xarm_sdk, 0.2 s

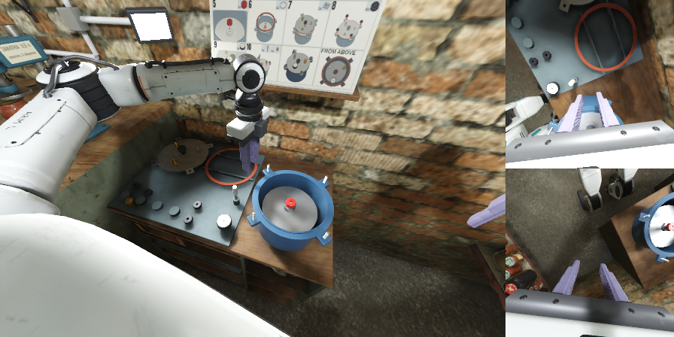R 421 -291 287, 0 0 -100, 51 86 0, 50. L 485 201 188, 1 -1 -100, 99 -13 1, 34. Base. Head 25 46. Camera 143 34 561, 63 29 -72, 42 -91 0
right.set_servo_cartesian([421.3, -291.4, 287.0, -180.0, 0.1, 149.5])
right.set_gripper_position(331)
left.set_servo_cartesian([485.5, 201.1, 187.9, 179.6, 0.3, 82.4])
left.set_gripper_position(223)
base.move(0.0, 0.0, 0.0)
head.move(25.0, 46.1)

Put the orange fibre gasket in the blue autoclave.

right.set_servo_cartesian([421.5, -291.2, 286.9, -180.0, 0.2, 149.4])
left.set_servo_cartesian([494.0, 236.1, 164.3, 179.7, 0.3, 103.4])
base.move(-0.1, 0.0, 0.0)
